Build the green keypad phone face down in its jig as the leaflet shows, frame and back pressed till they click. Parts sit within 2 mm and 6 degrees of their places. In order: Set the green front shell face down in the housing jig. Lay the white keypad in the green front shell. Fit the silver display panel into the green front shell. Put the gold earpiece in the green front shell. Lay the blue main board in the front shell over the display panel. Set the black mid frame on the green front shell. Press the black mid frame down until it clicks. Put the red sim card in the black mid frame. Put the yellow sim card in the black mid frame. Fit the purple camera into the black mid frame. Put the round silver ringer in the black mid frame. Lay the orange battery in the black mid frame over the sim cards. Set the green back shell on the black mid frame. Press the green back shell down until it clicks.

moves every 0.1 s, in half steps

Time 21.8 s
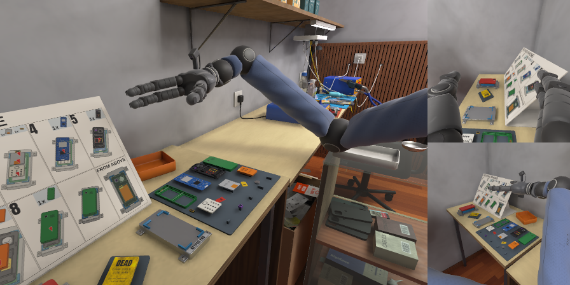C521 R470524388446512416417508555153t500408677i515590678m485590678e608570448

R500498497
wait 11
Re506494500
Re508490497
Re508488497
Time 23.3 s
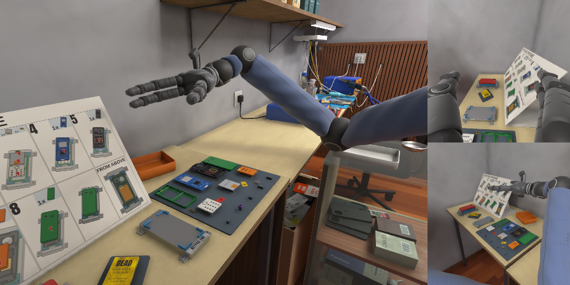C521 R470523388446512416417508555153t500408677i515590678m485590678e609569448

R500500497e510488495
R500500497e510486495
Re512482495
Re512480495
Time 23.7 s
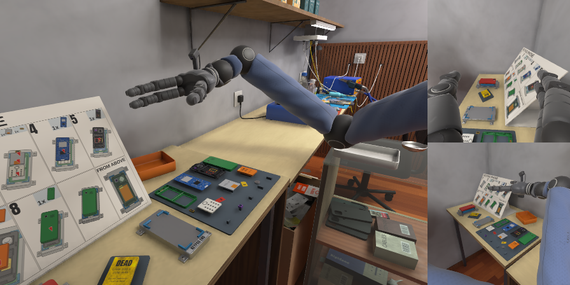C521 R470524388446512416417508555153t500408677i515590678m485590678e611566447

Re514478494
Re512476492
Re514472494
Re514472494
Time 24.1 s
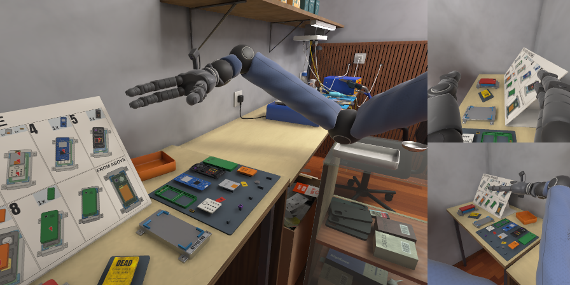C521 R470524388446512416417508555153t500408677i515590678m485590678e613561446

Re512472492
Re512472492
R500498497e512470492
Re512470492
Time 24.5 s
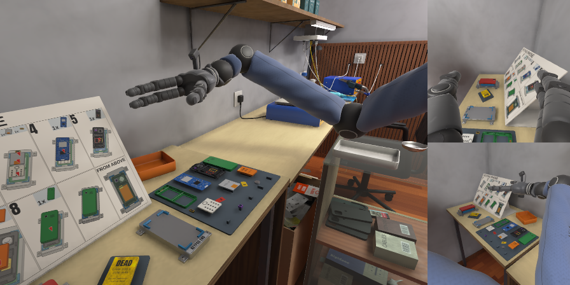C521 R470524388446512416417508555153t500408677i515590678m485590678e616555444

Re512468492
Re511468494
R499496499e511468494
Re510468492
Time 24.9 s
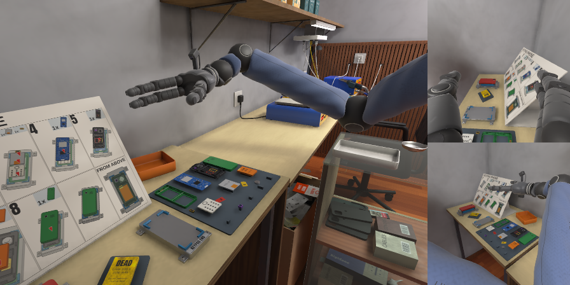C521 R470524389446512416417508555153t500408677i515590678m485590678e618549442

Re510468492
Re510468492
Re510468495
Re507468495
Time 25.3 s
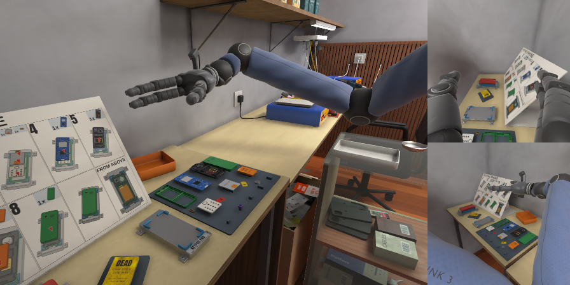C521 R470524388447512416417508555153t500408677i515590678m485590678e620542440

Re507474495
Re506480497
R500496497e504484498
Re501486499
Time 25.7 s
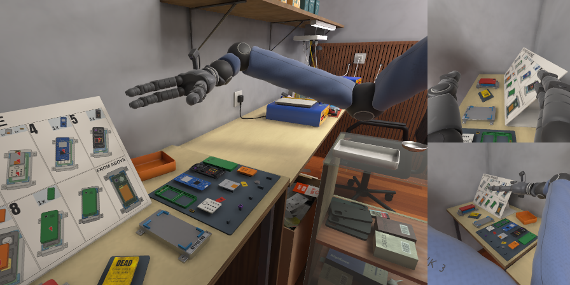C521 R470524388446512416417508555153t500408677i515590678m485590678e621538439

hold
hold
hold
hold
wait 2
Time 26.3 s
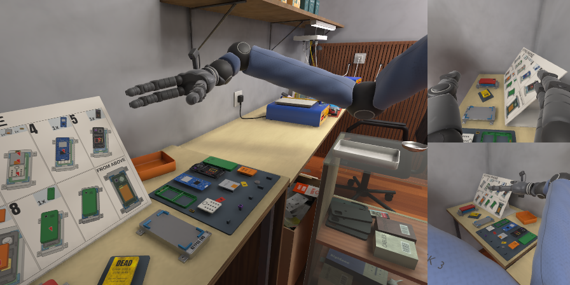C521 R470524388446513416417508555153t500408677i515590678m485590678e621537439

R500496497503500503500t500508500i500492500m500492500
R500498497506500505500t500512500i500488500m500488500
R500498497509500508500t500511500i500489500m500489500
R500498497513498512500t500509499i500490499m500490499
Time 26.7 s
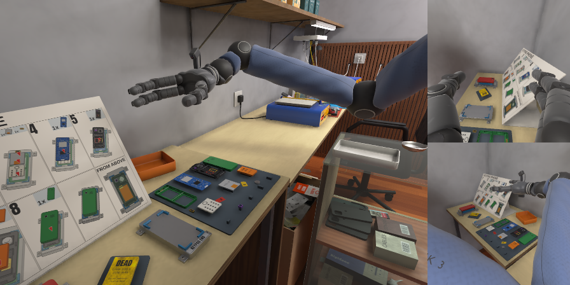C521 R470524388446514417416502555135t500420677i515578679m485578679e621537440

R500500497519498517500t500507499i500489499m500489499
R501502496524498521500t500506500i500489500m500489500
R503504494527496524500t500506500i500488500m500488500
R501502496533494527500t500507500i500488500m500488500
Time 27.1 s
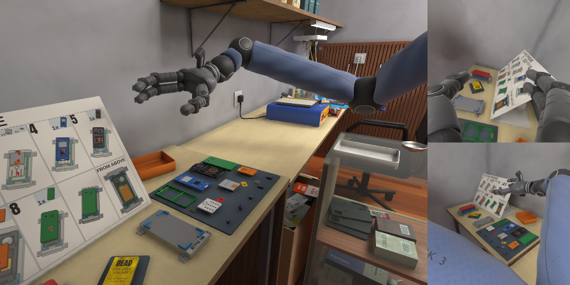C521 R470525388445519418416482552116t500428677i515565678m485565678e623534442

R500504497537494531500t500508500i500488500m500488500
R501506496540492533500t500508500i500488500m500488500
R501508496544490537500t500509500i500488499m500488499e510464522
R501508496547488540500t500509500i500488494m500488494e508460524
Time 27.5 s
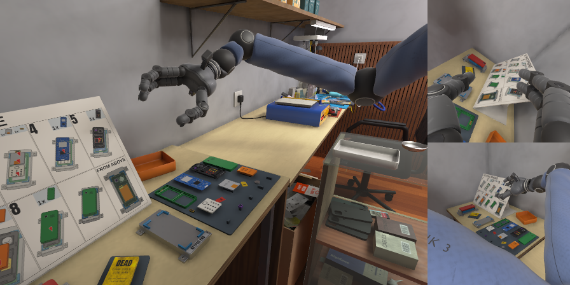C521 R470527388444530423424444533087t500439677i515548677m485548677e624528446

R501512496550486540500t500510500i500488488m500488488
R503514494552484541500t500509500i500488484m500488484
R501512493556480542500t500510499i500496493m500496493
R501514496559476542500t500512491i500497494m500497494
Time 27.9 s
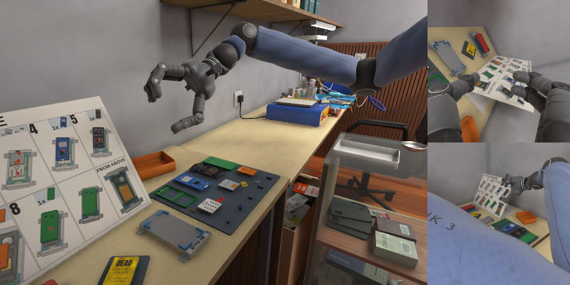C521 R470530388443541429444417497062t500451676i515536663m485536663e625521451

R501514496560474544500t500512486
R503518494562472542500t500511485i500500499m500500499
R501520493564468542500t500511496i500495497m500495497
R500520494564466542500t500498503i500500499m500500499
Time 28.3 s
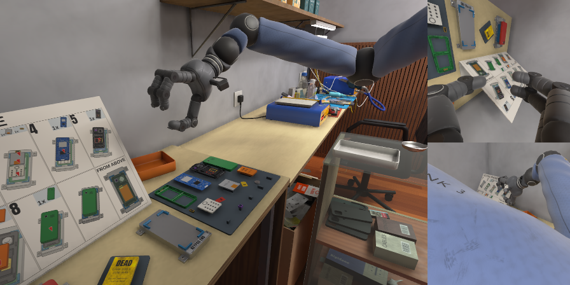C521 R471535388443554438477417449044t500466663i515533660m485533660e625513455

R503522494566462541500t500499499
R503522494567458539500t500498494
R503524494568456538500t500501494e485456519
R501524493570454536500
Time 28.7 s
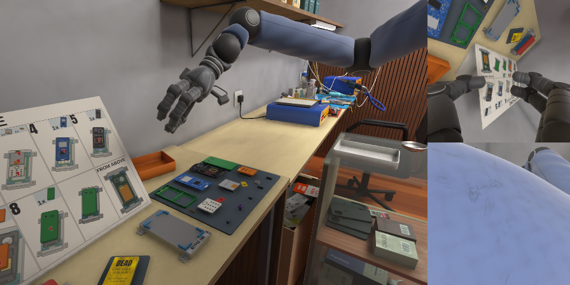C521 R471541387443565449519450415048t500464659i515534660m485534660e622505459

R501524496570452533500
R501524493568452529500
R501528493568450526500
R501526493568448523500
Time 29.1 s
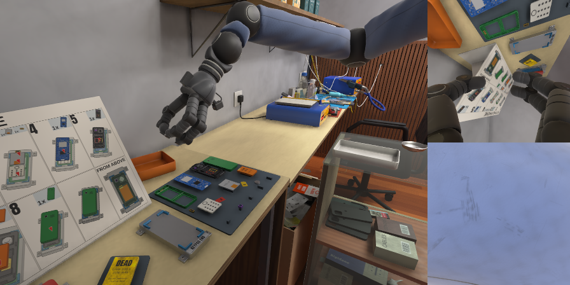C521 R471546387444573462552495415048t500464658i515534660m485534660e618498461

R503526494566446519500
R503526494565446518500
R500528494562446515500
R501528493562446512500
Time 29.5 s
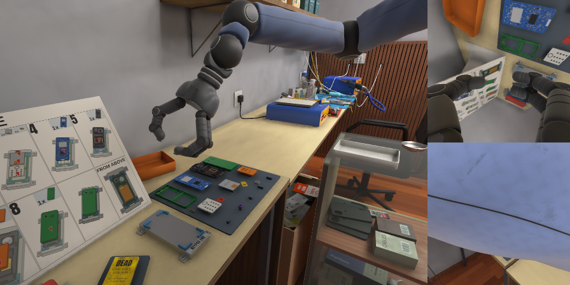C521 R472553387445580476578538450048t500464658i515534660m485534660e611493462

R501524493560446508500e460466502
R501526493558446507500e459466501
R500524494555448504500
R503526494551452500500
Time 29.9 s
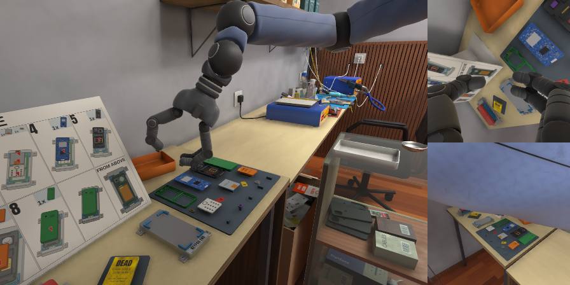C521 R472559386448585491584553508048t500464658i515534660m485534660e602486462

R501522496550454499500
R500522494547456499500
R500520494544458496500
R503520494539460495500
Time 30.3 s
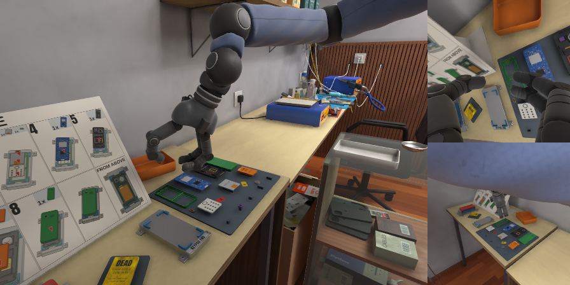C521 R472564386450586503575542550048t500464658i515534660m485534660e593482460

R501518496537464495500
R501516496532468494500
R500514494529472494500
R501512496524476495500
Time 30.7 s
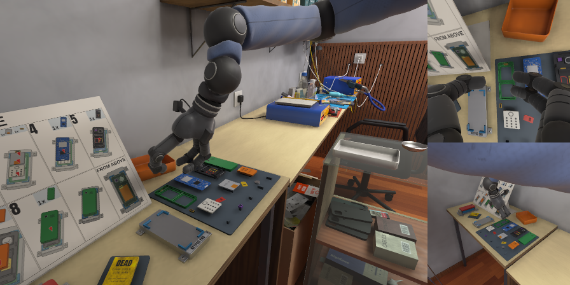C521 R472568386451587511562525574048t500464658i515534660m485534660e586478458

R501508496521480495500
R500506497515486495500
R498504496511490497500
R500502497507494498500
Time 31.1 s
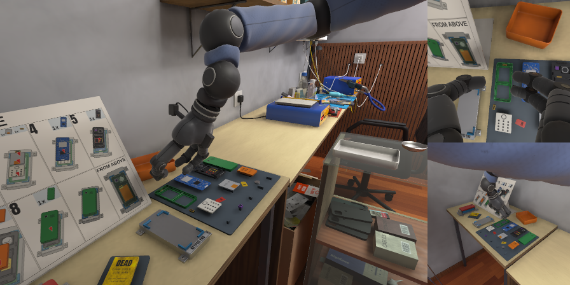C521 R472570386452587515555516582048t500464658i515534660m485534660e581477457

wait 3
R500498497
hold
R500496494
hold
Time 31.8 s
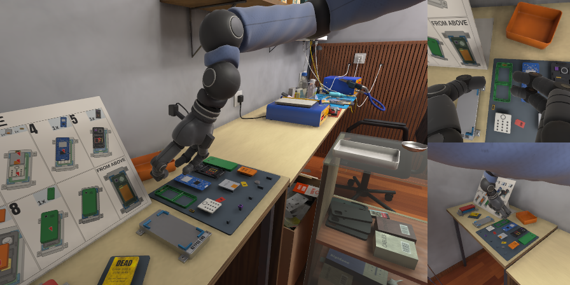C521 R472570386452587515554515583048t500464658i515534660m485534660e580476456

hold
hold
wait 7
R500500500497498489500t500501501i500499500m500499500
R500506503495498476500t500503500i500497499m500497499e470474492
